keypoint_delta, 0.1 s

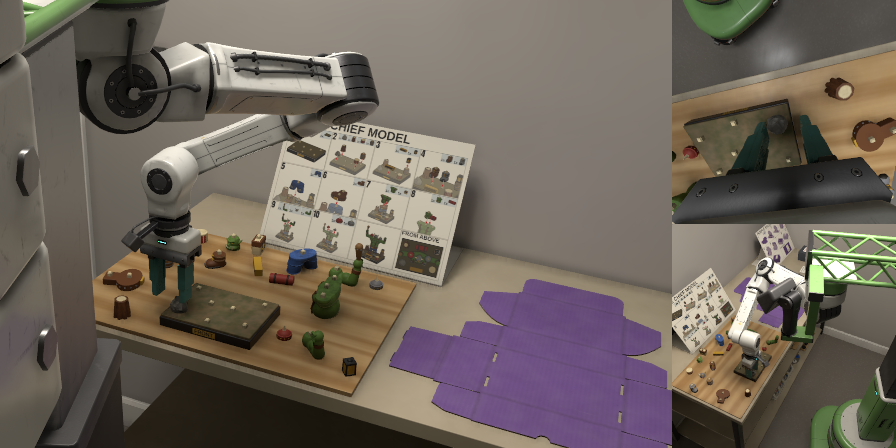R -244 739 1229, 0 100 0, -92 0 39, 45. Base. Camera 1651, 3 43 90, 100 -7 0

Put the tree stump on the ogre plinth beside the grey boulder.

R464483502499500497502500504 B500500500
